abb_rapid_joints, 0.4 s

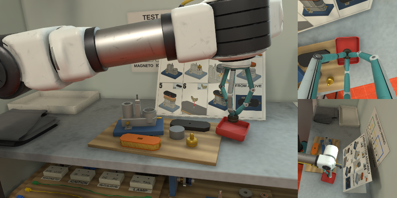R joints 8 97 -2 76 -83 91 -53, 436 -648 80, 0 0 -100, -78 -63 0, 8, tips 0 -10 199, 7 5 199, -10 5 199. Torso joints 277. Base. Camera -323 -539 370, 93 21 -31, 20 -98 -6
MoveAbsJ [7.9,97.2,-2.3,75.5,-83.4,91.3,-53.4], vmax, fine, tool0;
g_MoveTo 7.7;
Set_thumb [0.0,-10.2,198.8];
Set_index [7.3,5.5,199.4];
Set_middle [-10.4,4.6,199.4];
Set_torso [276.7];
Set_base [0.0,0.0,0.0];

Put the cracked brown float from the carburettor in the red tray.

MoveAbsJ [8.4,95.5,-5.2,76.0,-84.4,88.6,-53.1], vmax, fine, tool0;
g_MoveTo 0.0;
Set_thumb [0.0,-7.1,197.8];
Set_index [3.4,1.5,197.4];
Set_middle [-3.3,2.8,196.3];
Set_base [0.0,-0.1,0.0];
